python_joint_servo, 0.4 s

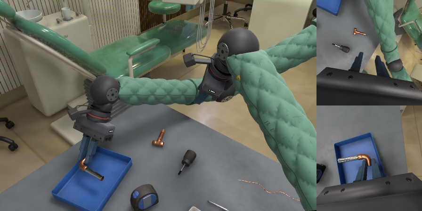R joints 56 10 -28 66 42 -80 155, 1077 -73 67, 43 39 -81, 73 -68 6, 14. L joints 68 24 -56 111 73 -89 -132, 725 -90 223, 18 -47 -87, -51 -79 33, 36. Torso joints 614. Camera 968 490 663, -16 -77 -61, -98 22 -2
right.servo_j([0.983, 0.167, -0.481, 1.144, 0.736, -1.392, 2.713])
right.gripper.move(0.014)
left.servo_j([1.194, 0.412, -0.985, 1.935, 1.280, -1.555, -2.301])
left.gripper.move(0.036)
torso.move(0.614)

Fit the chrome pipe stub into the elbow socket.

right.servo_j([0.960, 0.162, -0.471, 1.128, 0.739, -1.363, 2.697])
right.gripper.move(0.000)
